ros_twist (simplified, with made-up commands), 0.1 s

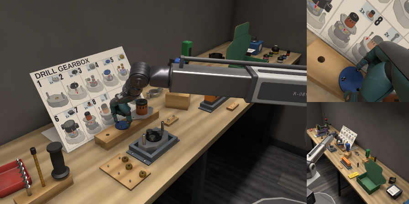R 816 168 55, -9 4 -100, 92 -37 -10, 30, tips 15 13 122, 15 81 123, 7 36 87, -8 31 78, -18 32 71. Base. Camera 444 892 575, 28 -83 -48, -95 -31 -1

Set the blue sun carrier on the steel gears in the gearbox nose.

twist: {linear: {x: -0.002, y: -0.001, z: -0.016}, angular: {x: 0.00, y: 0.00, z: 0.00}}
gripper: {position: 0.030}
thumb: {thumb_x: 0.000, thumb_y: 0.000, thumb_z: 0.000}
index: {index_x: 0.000, index_y: 0.000, index_z: 0.000}
middle: {middle_x: 0.000, middle_y: 0.000, middle_z: 0.000}
ring: {ring_x: 0.000, ring_y: 0.000, ring_z: 0.000}
little: {little_x: 0.000, little_y: 0.000, little_z: 0.000}
cmd_vel: {linear: {x: 0.000, y: 0.000}, angular: {z: 0.00}}
